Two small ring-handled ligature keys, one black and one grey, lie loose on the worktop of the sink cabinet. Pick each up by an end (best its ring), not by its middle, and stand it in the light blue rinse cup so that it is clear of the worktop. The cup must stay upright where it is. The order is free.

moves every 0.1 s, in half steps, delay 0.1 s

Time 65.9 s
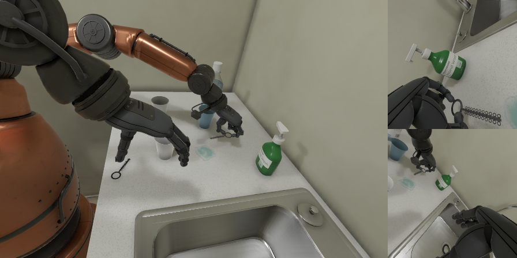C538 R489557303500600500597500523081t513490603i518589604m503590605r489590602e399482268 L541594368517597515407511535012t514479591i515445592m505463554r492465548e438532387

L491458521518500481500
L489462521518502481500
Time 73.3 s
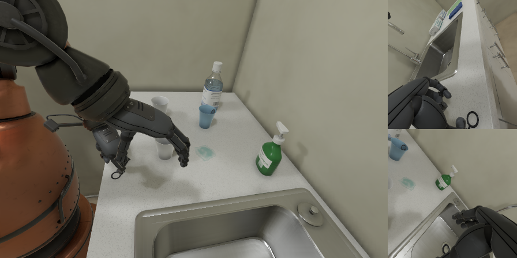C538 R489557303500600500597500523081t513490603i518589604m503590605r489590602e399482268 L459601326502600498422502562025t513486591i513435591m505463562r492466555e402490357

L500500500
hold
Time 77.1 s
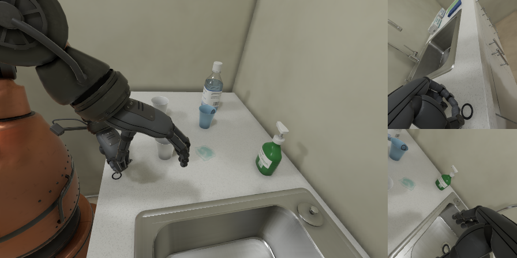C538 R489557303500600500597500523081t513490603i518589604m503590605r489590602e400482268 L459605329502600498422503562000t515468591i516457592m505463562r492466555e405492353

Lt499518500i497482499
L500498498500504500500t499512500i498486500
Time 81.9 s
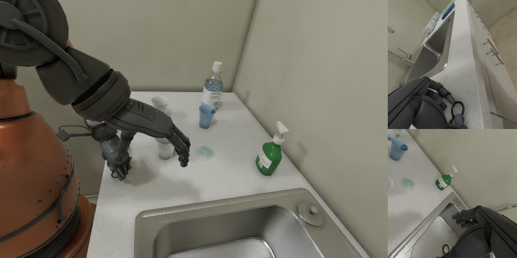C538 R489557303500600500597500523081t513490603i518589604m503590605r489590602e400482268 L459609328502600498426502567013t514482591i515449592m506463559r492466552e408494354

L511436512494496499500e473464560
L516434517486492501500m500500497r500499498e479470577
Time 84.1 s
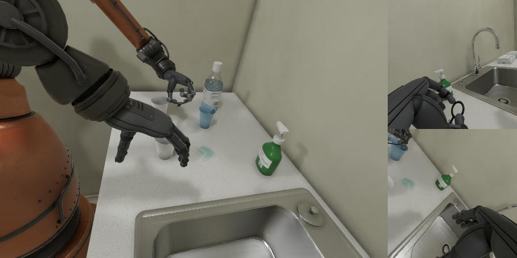C538 R489557303500600500597500523081t513490603i518589604m503590605r489590602e400482268 L503569368513567427404527509014t514481591i515448593m506462554r492464548e415500399

L553494551482488502500
L554494553482490502500
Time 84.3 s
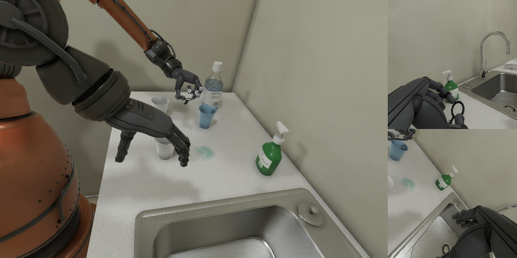C538 R489557303500600500597500523081t513490603i518589604m503590605r489590602e400482268 L507568372514564424404527504014t514481591i515448593m506462554r492464548e417502400

L554496553484490502500
L554498553486490501500
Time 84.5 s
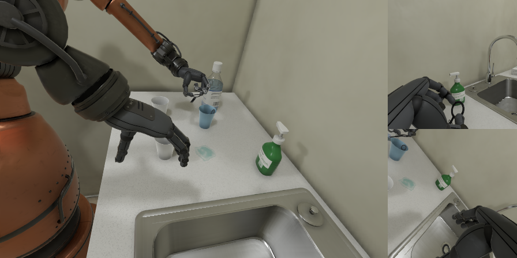C538 R489557303500600500597500523081t513490603i518589604m503590605r489590602e400482268 L513567378517558421403526499014t514481591i515448593m506462554r492464548e420507402

L553500551485490499500
L545502543490492500500
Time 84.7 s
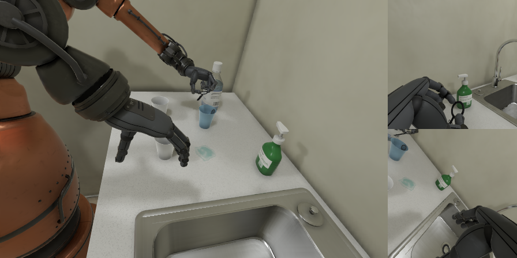C538 R489557303500600500597500523081t513490603i518589604m503590605r489590602e400482268 L519567384519554418403525494014t514481591i515448593m506462554r492464548e423512404

L535504533494496499500
L524502523
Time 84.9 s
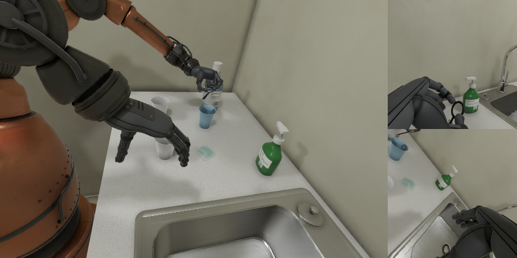C538 R489557303500600500597500523081t513490603i518589604m503590605r489590602e400482268 L526567389521550416404524490014t514481591i515448593m506462554r492464548e428520406

L516502515498498500500
L508500506
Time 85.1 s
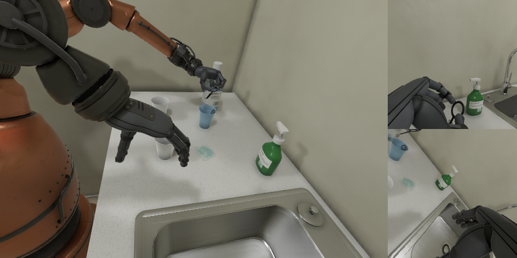C538 R489557303500600500597500523081t513490603i518589604m503590605r489590602e400482268 L527567391522550416404525490014t514481591i515448593m506462554r492464548e428522406

hold
hold
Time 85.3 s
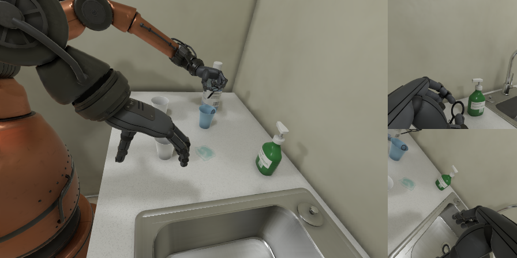C538 R489557303500600500597500523081t513490603i518589604m503590605r489590602e400482268 L529568392522549416404524489014t514481591i515448593m506462554r492464548e429523406

hold
L498504500498502499500
L499510502494502499500
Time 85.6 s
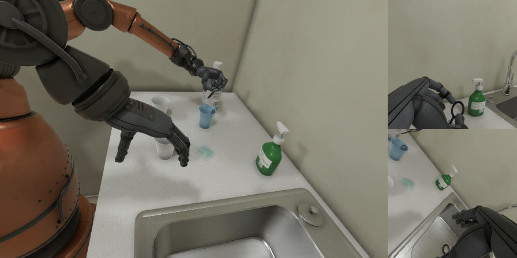C538 R489557303500600500597500523081t513490603i518589604m503590605r489590602e400482268 L529568392522549416404524489014t514481591i515448593m506462554r492464548e429524407

L501520506487502499500
L501526506483504498500
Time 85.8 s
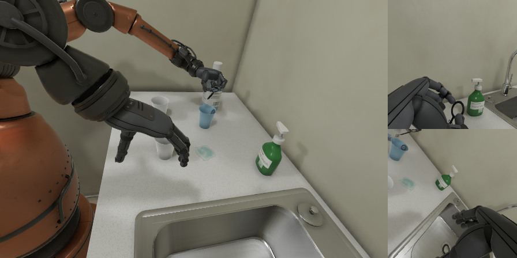C538 R489557303500600500597500523081t513490603i518589604m503590605r489590602e400482268 L528569392521547415404524489014t514481591i515448593m506462554r492464548e429525407

L501534504481506496500
L501538504483504498500
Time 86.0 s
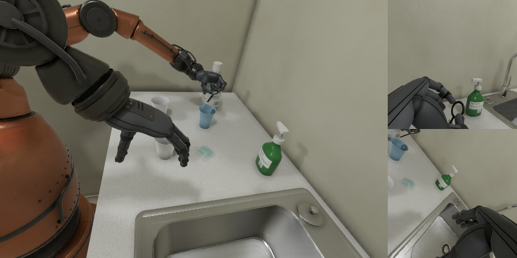C538 R489557303500600500597500523081t513490603i518589604m503590605r489590602e400482268 L529571393520542411404524489014t514481591i515448593m506462554r492464548e431529409

L500542502489502498500
L500542500
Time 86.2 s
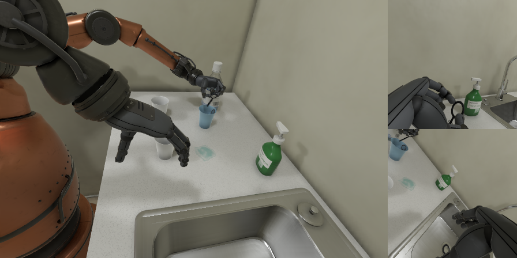C538 R489557303500600500597500523081t513490603i518589604m503590605r489590602e400482268 L529575393519536409404524489014t514481591i515448593m506462554r492464548e432535410

L498540500t499498498i501507496
L500534500
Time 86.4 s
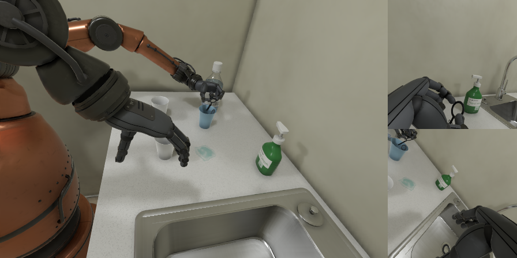C538 R489557303500600500597500523081t513490603i518589604m503590605r489590602e400482268 L529580393519534408404524489014t514481591i515448593m506462554r492464548e433539411

L500526500
L500518500
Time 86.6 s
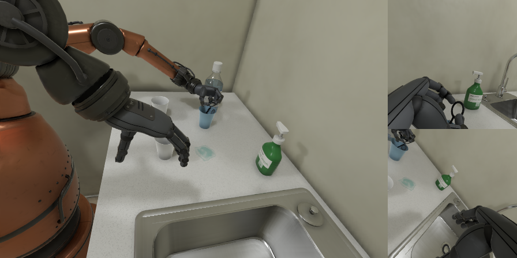C538 R489557303500600500597500523081t513490603i518589604m503590605r489590602e400482268 L529584393519534408404524489014t514482591i515449592m506462554r492464548e433542411

hold
hold
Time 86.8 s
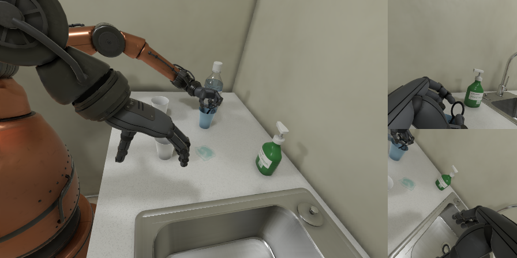C538 R489557303500600500597500523081t513490603i518589604m503590605r489590602e400482268 L529587393519534408404524489014t514482591i515449592m506462554r492464548e434544411

hold
Lt500499499i501503498
